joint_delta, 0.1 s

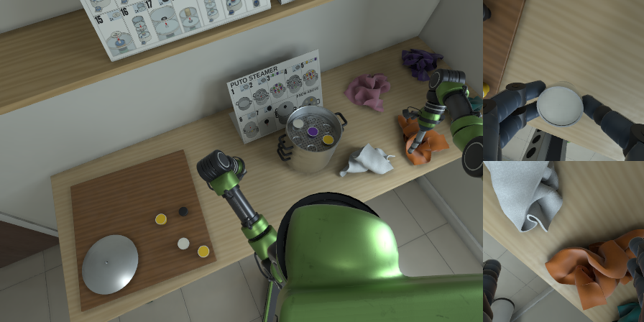R joints -4 58 21 3 -115 4, 695 -172 181, 7 0 -100, 100 0 7, 126, tips 0 -75 146, 12 74 147, -12 74 147. L joints 49 -2 117 36 -109 107, 349 459 182, -9 7 -99, 79 -61 -11, 33, tips 0 24 144, 12 -26 146, -12 -26 146. Torso joints 733. Base. Camera 13 306 1131, 41 13 -90, 21 -98 -5

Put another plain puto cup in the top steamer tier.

L387515518507487539485t500489496i500511497m500511497 B500500500
